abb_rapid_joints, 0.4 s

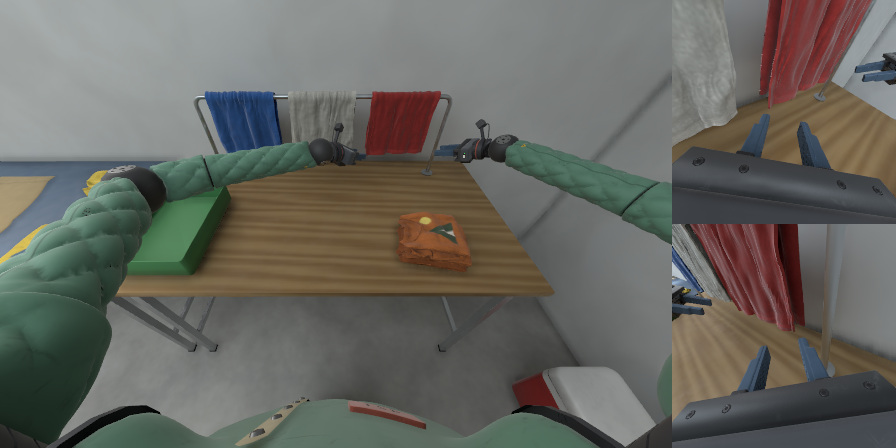R joints 72 61 -80 82 -41 29 -65, 970 -419 161, 63 68 -37, 73 -68 1, 40. L joints 77 29 -88 90 -139 22 40, 962 -93 152, 63 -68 -38, -74 -68 0, 39. Torso joints 649. Base. Head 0 46. Camera 146 -4 609, 69 0 -73, 0 -100 0
T_ROB_R: MoveAbsJ [71.7,61.1,-79.6,82.2,-40.9,29.1,-64.6], vmax, fine, tool0;
T_ROB_R: g_MoveTo 40.4;
T_ROB_L: MoveAbsJ [76.7,28.7,-88.1,89.7,-138.7,22.0,39.6], vmax, fine, tool0;
T_ROB_L: g_MoveTo 39.5;
Set_torso [649.4];
Set_base [0.0,0.0,0.0];
Set_head [0.0,46.0];

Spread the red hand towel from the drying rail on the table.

T_ROB_R: MoveAbsJ [69.9,59.5,-77.7,80.4,-39.6,27.2,-66.1], vmax, fine, tool0;
T_ROB_L: MoveAbsJ [73.0,27.3,-83.6,87.2,-143.6,22.3,41.1], vmax, fine, tool0;
Set_base [0.0,0.1,0.0];
